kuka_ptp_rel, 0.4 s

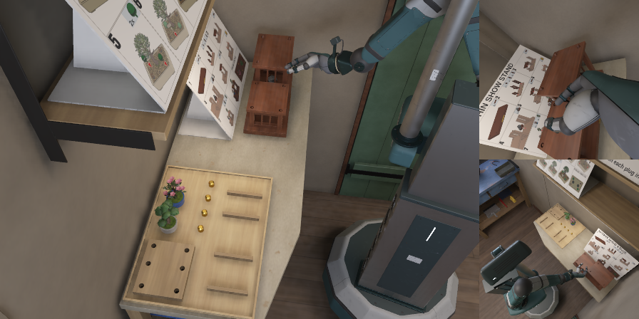R joints -85 22 130 -35 99, 75 577 1081, -53 80 -28, 82 41 -39, 18, tips 15 24 124, 15 70 125, 6 43 74. Torso joints 684. Base. Camera -1043 280 2010, 58 25 -77, 39 -92 0

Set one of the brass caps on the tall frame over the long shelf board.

PTP_REL {A1 -2.77, A2 4.52, A3 -5.31, A4 2.25, A5 -14.15}
